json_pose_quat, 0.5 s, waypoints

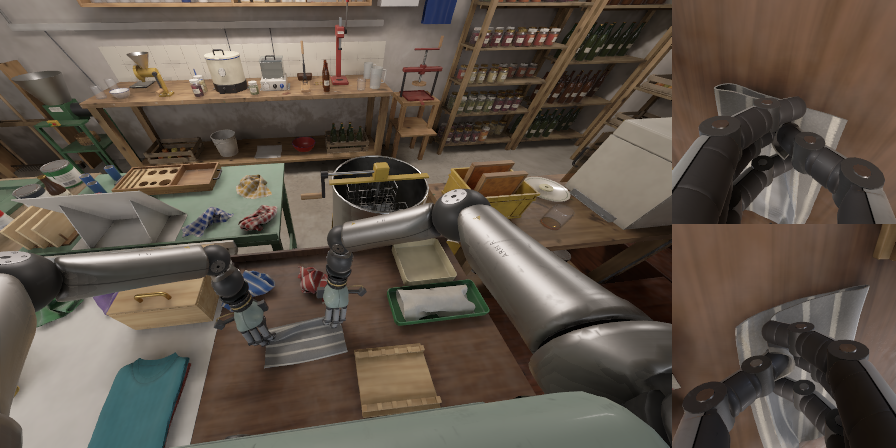R 408 -25 32, -39 15 -91, -92 -12 38, 0, tips 0 -6 145, 23 -5 144, 0 11 149, -23 -5 144. L 377 183 36, -35 -25 -90, 92 11 -39, 0, tips 0 4 144, 23 5 144, 0 -9 150, -23 4 144. Base. Camera 136 -7 776, 68 -8 -73, -11 -99 0
{"right": {"position": [0.408, -0.025, 0.032], "rotation": [0.079, 0.721, -0.658, -0.200], "gripper": 0.000, "thumb": [0.000, -0.006, 0.145], "index": [0.023, -0.005, 0.144], "middle": [0.000, 0.011, 0.149], "ring": [-0.023, -0.005, 0.144]}, "left": {"position": [0.377, 0.183, 0.036], "rotation": [0.054, -0.632, -0.743, 0.215], "gripper": 0.000, "thumb": [0.000, 0.004, 0.144], "index": [0.023, 0.005, 0.144], "middle": [0.000, -0.009, 0.150], "ring": [-0.023, 0.004, 0.144]}, "base": [0.000, 0.000, 0.000]}

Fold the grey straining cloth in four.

{"right": {"gripper": 0.025, "thumb": [0.000, -0.022, 0.144], "index": [0.023, 0.017, 0.146], "middle": [0.000, 0.020, 0.147], "ring": [-0.023, 0.018, 0.146]}, "left": {"gripper": 0.026, "thumb": [0.000, 0.023, 0.145], "index": [0.023, -0.017, 0.146], "middle": [0.000, -0.021, 0.146], "ring": [-0.023, -0.020, 0.147]}}
